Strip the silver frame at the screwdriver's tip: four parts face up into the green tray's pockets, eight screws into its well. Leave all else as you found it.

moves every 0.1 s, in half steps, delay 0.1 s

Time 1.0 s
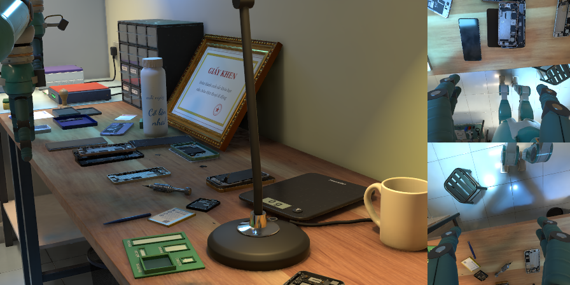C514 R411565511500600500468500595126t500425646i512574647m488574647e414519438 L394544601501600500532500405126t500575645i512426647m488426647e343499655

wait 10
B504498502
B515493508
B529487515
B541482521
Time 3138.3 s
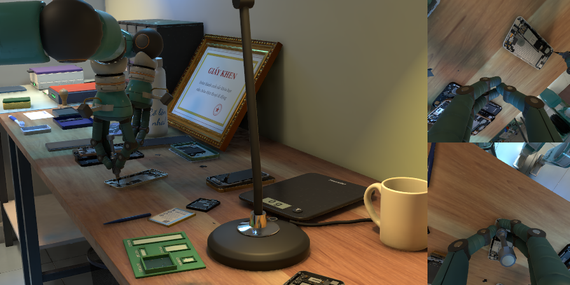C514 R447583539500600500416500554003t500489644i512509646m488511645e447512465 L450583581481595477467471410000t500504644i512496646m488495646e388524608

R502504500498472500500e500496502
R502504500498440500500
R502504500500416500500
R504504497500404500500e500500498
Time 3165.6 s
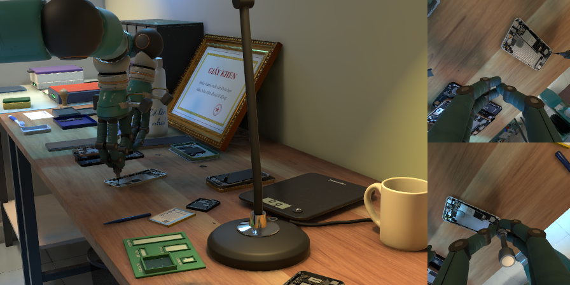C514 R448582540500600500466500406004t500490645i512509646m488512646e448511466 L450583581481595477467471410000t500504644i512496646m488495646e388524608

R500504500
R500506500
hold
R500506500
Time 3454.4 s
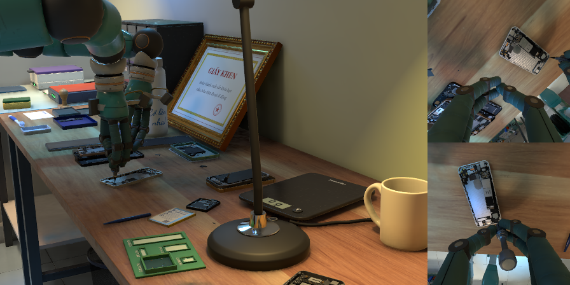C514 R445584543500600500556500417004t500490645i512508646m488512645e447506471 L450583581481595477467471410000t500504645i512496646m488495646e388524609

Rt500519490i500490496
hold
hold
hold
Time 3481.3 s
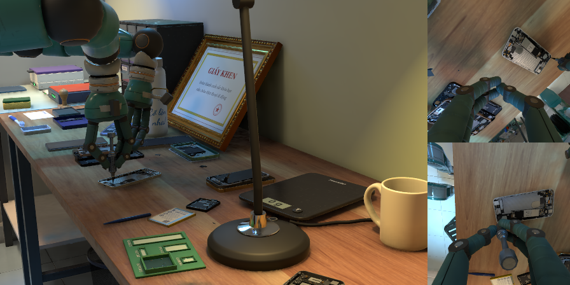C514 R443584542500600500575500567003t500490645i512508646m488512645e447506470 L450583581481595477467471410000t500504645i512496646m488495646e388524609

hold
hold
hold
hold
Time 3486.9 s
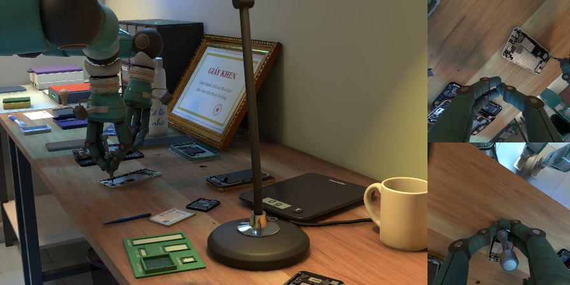C514 R443584540500600500414500550003t500490644i512508646m488512645e447508467 L450583581481595477467471410000t500504645i512496646m488495646e388524608

hold
hold
hold
hold
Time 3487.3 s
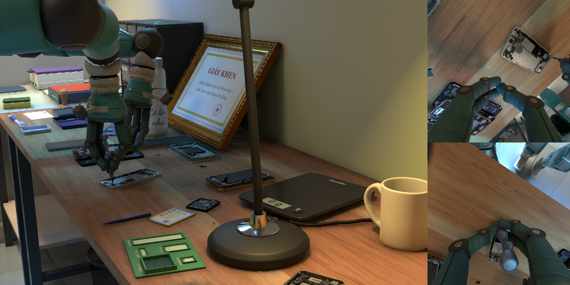C514 R443584540500600500414500550003t500490644i512508646m488512645e447508467 L450583581481595477467471410000t500504645i512496646m488495646e388524608

R500500498
R500496498
R500494500
R500496502t500514493i500494498m500483492
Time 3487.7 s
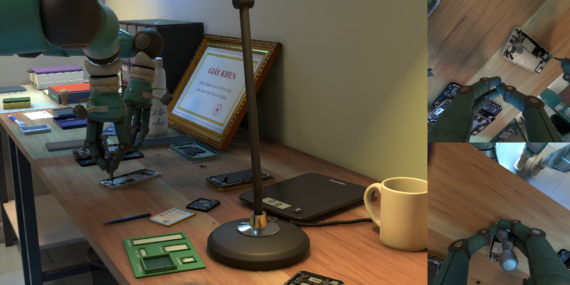C514 R443583540500600500414500550003t500490644i512508646m488512645e447508467 L450583581480595477467471410000t500504645i512496646m488495646e388524608

R500500502t500513494i500495498m500484493
R500504500
R500504500
R500504500e500496500
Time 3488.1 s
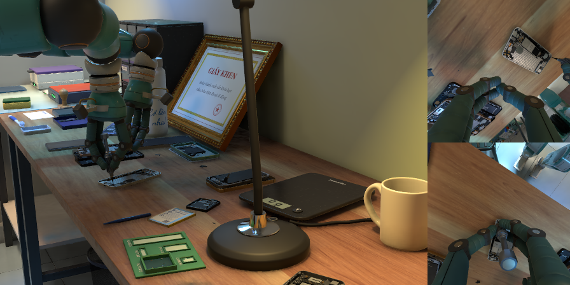C514 R443584540500600500414500550004t500489645i512508646m488512645e447508467 L450583581481595477467471410000t500504645i512496646m488495646e388524608

R500504500e500496500
R500504500e500498500
Rt500516492i500493497m500482492
Rt500518491i500491496m500481491
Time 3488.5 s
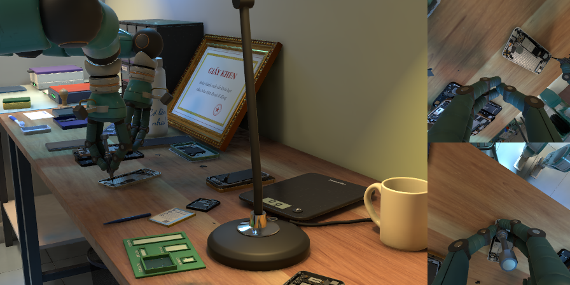C514 R443584540500600500414500550004t500489645i512508646m488512645e447507468 L450582581481595477467471410000t500504645i512496646m488495646e388524609

Rt500520490i500490496m500479490
hold
hold
hold
hold
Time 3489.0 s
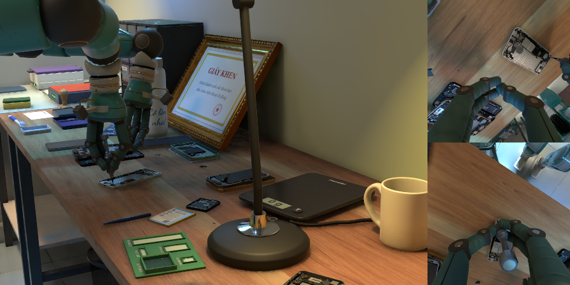C514 R443584540500600500414500550003t500490645i512508646m488512645e447507468 L450583581481595477467471410000t500504645i512496646m488495646e388524609

hold
hold
hold
hold
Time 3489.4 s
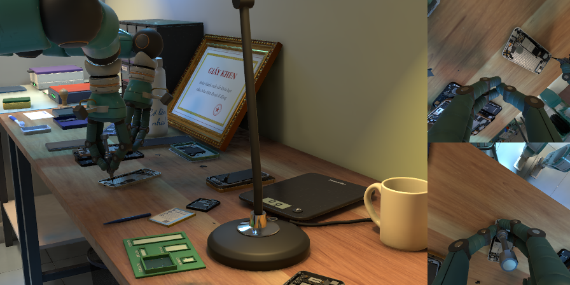C514 R443584540500600500414500550003t500490645i512508646m488512645e447507468 L450583581481595477467471410000t500504645i512496646m488495646e388524609

hold
hold
hold
R500500498
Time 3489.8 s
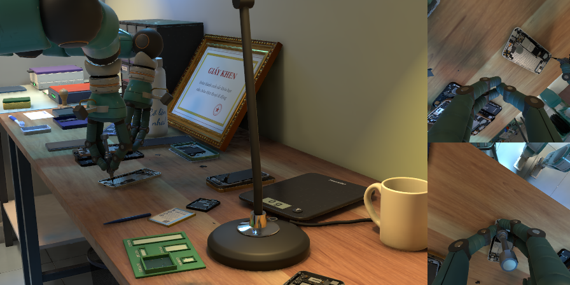C514 R443584540500600500414500550003t500490645i512508646m488512645e447507468 L450583581481595477467471410000t500504645i512496646m488495646e388524609

R500496498
R500496500t500517491i500492496m500481491
Rt500513494i500495498m500484493
R500502500
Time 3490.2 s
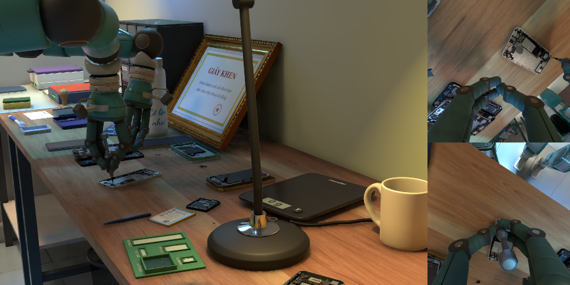C514 R443583540500600500414500550003t500490645i512508646m488512645e447507468 L450583581480595477467471410000t500504645i512496646m488495646e388524609

R500504500
R500504500
R500504500
R500504500
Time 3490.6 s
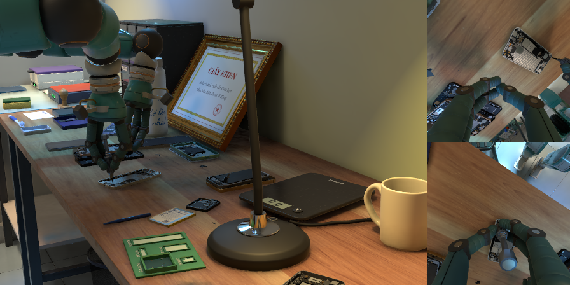C514 R443584540500600500414500550004t500489645i512508646m488512645e447507468 L450583581481595477467471410000t500504645i512496646m488495646e388524609

R500506500t500515493i500494498m500483493
Rt500517492i500492497m500481492
Rt500519490i500490496m500480490
Rt500520489m500479489
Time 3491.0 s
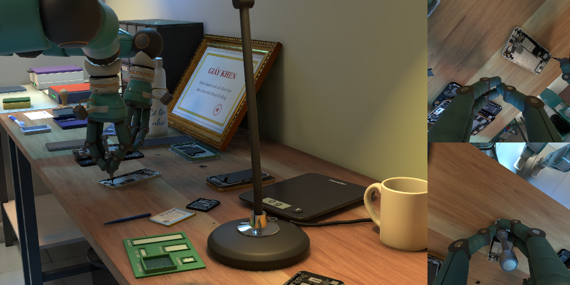C514 R443584540500600500414500550003t500490645i512508646m488512645e447507468 L450583581481595477467471410000t500504645i512496646m488495646e388524609

Rm500479490
hold
hold
hold
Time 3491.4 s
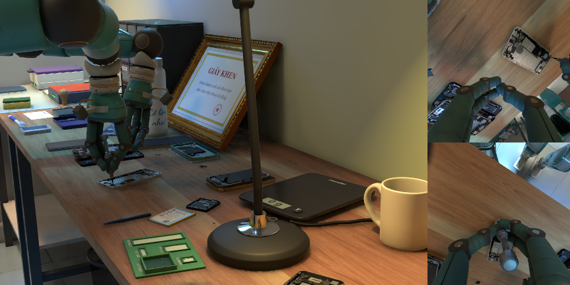C514 R443584540500600500414500550003t500490644i512508646m488512645e447507468 L450583581481595477467471410000t500504645i512496646m488495646e388524609

hold
R500500500
R500496500
R500496500
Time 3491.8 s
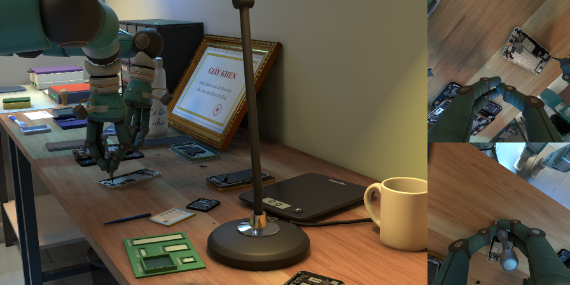C514 R443584540500600500414500550003t500490644i512508646m488512645e447507468 L450583581480595477467471410000t500504645i512496646m488495646e388524609

Rt500514493i500494497m500483492
R500500500t500513494i500495498m500484493
R502502500
R502504500
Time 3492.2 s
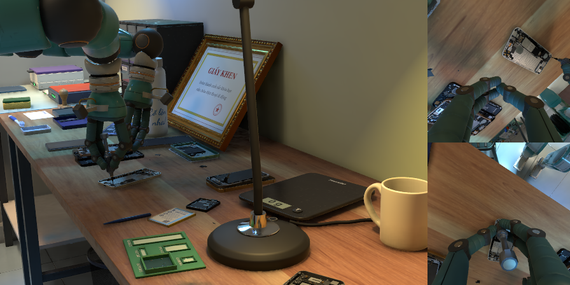C514 R443583540500600500414500550004t500490645i512508646m488512645e447507468 L450583581481595477467471410000t500504645i512496646m488495646e388524609

R500504500
R498504500
R500506498
Rt500516492i500493497m500482492
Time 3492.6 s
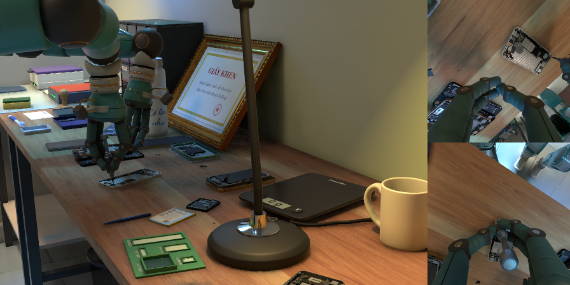C514 R444584540500600500414500550004t500489645i512508646m488512645e447507468 L450583581481595477467471410000t500504645i512496646m488495646e388524609

Rt500518491i500491496m500481491
Rt500520489i500489495m500479490
R500504500
Ri500490496
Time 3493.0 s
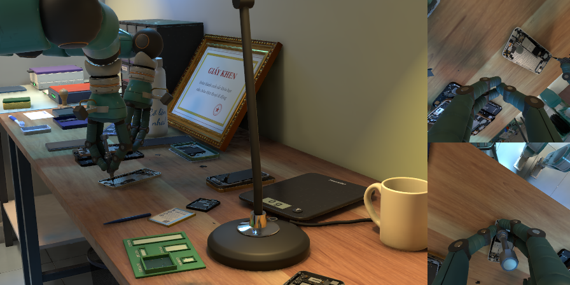C514 R444584540500600500414500550003t500490644i512508646m488512645e447507468 L450583581481595477467471410000t500504645i512496646m488495646e388524609

R500500500
R500496500
R500494500
R500496500t500514493i500494497m500483492
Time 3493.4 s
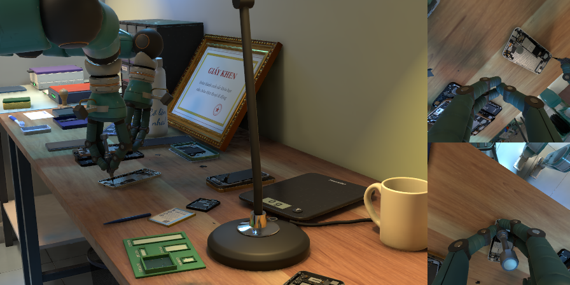C514 R444583540500600500414500550003t500490644i512508646m488512645e447507468 L450583581480595477467471410000t500504645i512496646m488495646e388524609

R500500498t500513494i500495498m500484493
R500504498
R500504500
R500504500
